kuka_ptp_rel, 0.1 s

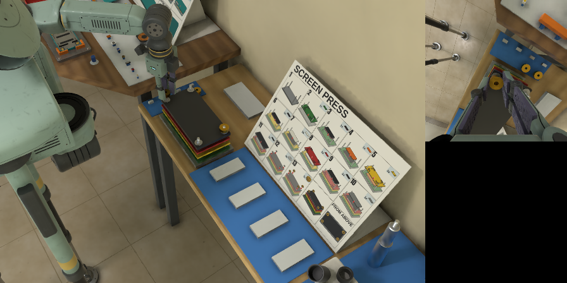R joints -94 110 75 128 65 89 -156, 545 144 119, 0 0 -100, 88 48 0, 25. Torso joints 530. Camera 154 -799 1099, 32 55 -77, 86 -51 -1

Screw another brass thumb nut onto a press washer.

GRIP(14.5)
